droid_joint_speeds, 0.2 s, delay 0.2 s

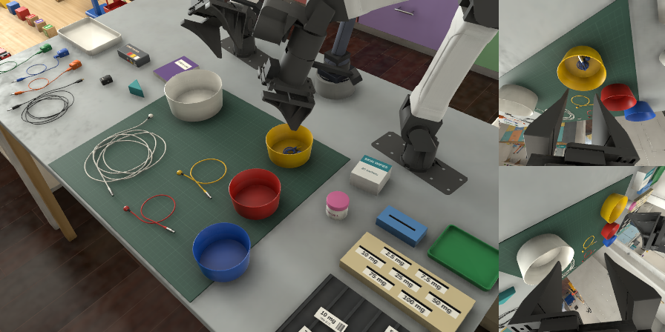R joints 22 -52 144 42 67 26, 207 -150 132, 46 61 -64, -26 79 56, 75. L joints 48 -14 121 51 96 14, 241 115 100, 33 -19 -93, 54 84 1, 44. Camera 715 651 689, -39 -59 -71, -79 61 -7

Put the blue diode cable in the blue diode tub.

[0.00, 0.00, 0.00, 0.00, 0.00, 0.00, 0.00, 0.00, 0.01, 0.01, -0.02, 0.00, -0.04, 0.41]
